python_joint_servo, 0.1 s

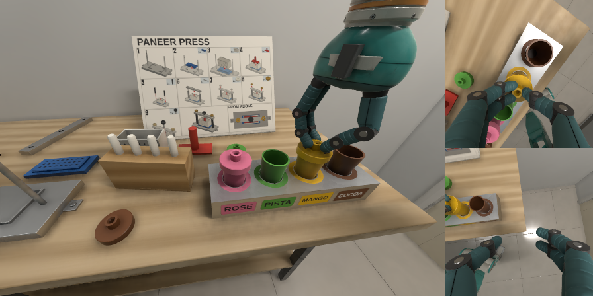R joints 47 69 -27 125 74 -89 123, 431 -251 174, 31 14 -94, 41 -91 0, 56, tips 0 -37 145, 12 36 147, -12 36 146. L joints 86 21 -67 84 -101 94 -46, 439 -47 120, 1 1 -100, -56 -83 -1, 6, tips 0 12 144, 12 -10 145, -12 -11 146. Torso joints 484. Base. Head 21 36. Camera 190 31 255, 76 29 -59, 35 -94 0
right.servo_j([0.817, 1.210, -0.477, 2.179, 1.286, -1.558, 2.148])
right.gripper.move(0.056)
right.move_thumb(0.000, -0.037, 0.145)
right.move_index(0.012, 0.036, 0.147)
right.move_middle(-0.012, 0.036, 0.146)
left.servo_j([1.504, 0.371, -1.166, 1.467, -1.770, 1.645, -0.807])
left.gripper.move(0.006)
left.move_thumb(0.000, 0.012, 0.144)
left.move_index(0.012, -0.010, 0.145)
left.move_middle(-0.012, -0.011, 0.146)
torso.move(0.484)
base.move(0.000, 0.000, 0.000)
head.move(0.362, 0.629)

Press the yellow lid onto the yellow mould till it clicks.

right.move_index(0.012, 0.037, 0.147)
right.move_middle(-0.012, 0.035, 0.146)
left.servo_j([1.493, 0.366, -1.181, 1.467, -1.788, 1.630, -0.804])
left.gripper.move(0.000)
left.move_thumb(0.000, -0.002, 0.137)
left.move_index(0.012, 0.000, 0.141)
left.move_middle(-0.012, 0.001, 0.141)
head.move(0.361, 0.628)
